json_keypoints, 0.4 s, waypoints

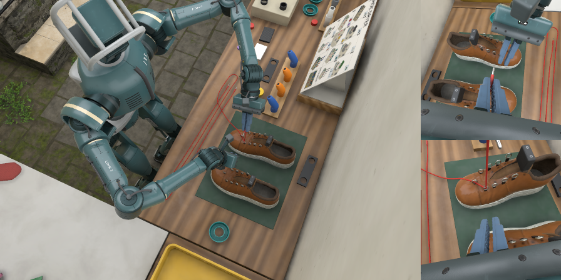R 503 -26 118, 22 54 -81, 97 -6 22, 8. L 516 64 211, 19 -58 -79, -97 -1 -23, 5. Base. Camera 676 -530 1392, -20 38 -90, 90 43 -2
{"right": {"points": [477.2, -91.0, 215.6, 489.4, -25.0, 115.2, 516.5, -26.6, 121.3]}, "left": {"points": [492.6, 134.0, 305.5, 503.6, 64.2, 207.7, 527.6, 64.4, 213.4]}, "base": [0.0, 0.0, 0.000]}

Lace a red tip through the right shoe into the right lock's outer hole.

{"right": {"points": [477.1, -90.8, 215.2, 488.8, -24.8, 114.6, 517.0, -26.5, 121.0]}, "left": {"points": [486.4, 169.9, 402.9, 510.9, 97.9, 309.5, 530.0, 98.6, 316.1]}, "base": [-0.2, 0.1, 0.000]}
